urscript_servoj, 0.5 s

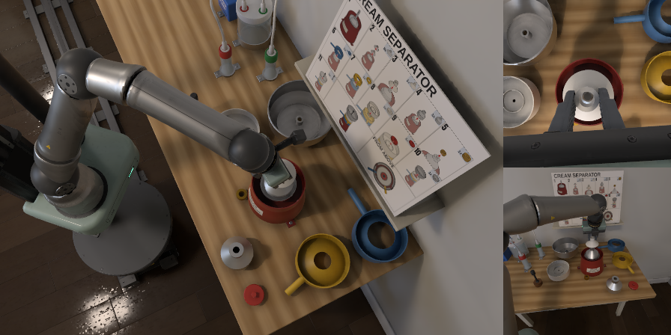R joints -55 31 -65 85 47 71 119, 603 165 1023, 26 27 -93, 72 -69 0, 28. Torso joints 377. Base. Camera 647 -172 1934, -11 33 -94, 95 31 -1
servoj([-0.9668, 0.5361, -1.1366, 1.4775, 0.8273, 1.2360, 2.0725])
rq_move(190)
set_torso([0.377])
set_base([0.000, 0.000, 0.0000])

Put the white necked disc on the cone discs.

servoj([-0.9610, 0.5576, -1.0967, 1.5725, 0.8654, 1.1369, 2.0115])
rq_move(255)
set_base([0.000, 0.000, -0.0002])
